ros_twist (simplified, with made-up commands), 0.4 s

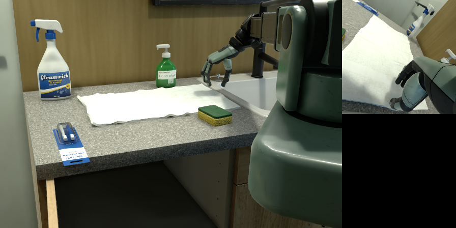R 437 -640 52, 6 -1 -100, 90 43 5, 35, tips 15 22 124, 21 71 125, 4 72 125, -12 71 122. Camera 56 682 419, 36 -87 -34, -92 -39 2

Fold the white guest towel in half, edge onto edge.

twist: {linear: {x: -0.009, y: -0.003, z: 0.000}, angular: {x: -0.01, y: 0.00, z: 0.13}}
gripper: {position: 0.035}
thumb: {thumb_x: 0.000, thumb_y: 0.000, thumb_z: 0.000}
index: {index_x: 0.000, index_y: 0.000, index_z: 0.000}
middle: {middle_x: 0.000, middle_y: 0.000, middle_z: 0.000}
ring: {ring_x: 0.000, ring_y: 0.000, ring_z: 0.000}
